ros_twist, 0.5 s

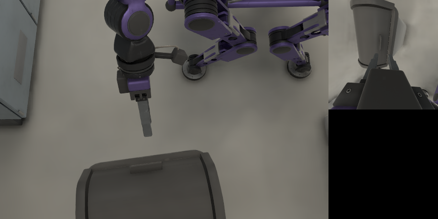R 352 551 538, -7 53 -84, 8 -84 -54, 30. Camera 303 755 1246, 2 -32 -95, -100 1 -2

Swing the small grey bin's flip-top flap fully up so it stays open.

twist: {linear: {x: 0.021, y: 0.062, z: -0.096}, angular: {x: 0.29, y: 0.02, z: 0.05}}
gripper: {position: 0.030}
